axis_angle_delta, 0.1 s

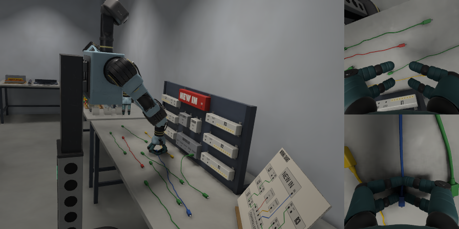R 400 93 -8, 1 3 -100, -98 19 0, 0, tips 19 -4 108, 19 6 108, -19 11 108, -19 -11 108. L 281 408 171, 3 -1 -100, 29 96 0, 23, tips 19 20 109, 19 -20 109, -19 -20 109, -19 20 109. Base. Camera -184 -1214 589, 44 87 -22, 90 -43 9

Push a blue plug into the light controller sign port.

right position: 0.0 0.0 0.3; rotation: 0.95 -0.26 -0.17 0.1; thumb: 0.0 1.3 -1.3; index: 0.0 -2.1 -2.3; middle: 0.0 -2.0 -2.1; ring: 0.0 2.0 -2.1
left position: 0.0 0.0 0.0; gripper: 2.4; thumb: 0.0 0.0 0.0; index: 0.0 0.0 0.0; middle: 0.0 0.0 0.0; ring: 0.0 0.0 0.0
base: 0.0 0.0 0.0
